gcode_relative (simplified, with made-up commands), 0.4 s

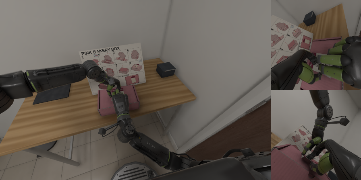R 480 8 972, 84 -1 -54, 54 7 84, 32, tips 16 21 123, 23 67 125, 6 68 125, -10 41 62, -21 39 56. L 526 27 955, -12 12 -99, -64 75 16, 34, tips 15 -22 124, 23 -70 125, 7 -71 125, -10 -40 66, -21 -39 60. Base. Head -12 47. Camera 99 -16 1422, 67 -14 -73, -21 -98 0

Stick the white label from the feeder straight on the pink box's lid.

T1 G91 G1 X1.1 Y0.3 Z1.7 A0.0 B0.0 C0.0 S29.5
T1 M100 (thumb) 0.0 3.4 1.0
T1 M100 (ring) 0.1 0.1 1.1
T1 M100 (little) -0.5 0.1 1.0
T2 G91 G1 X0.0 Y0.0 Z0.0 A0.0 B0.0 C0.0 S40.6
T2 M100 (index) -0.1 -1.2 -0.3
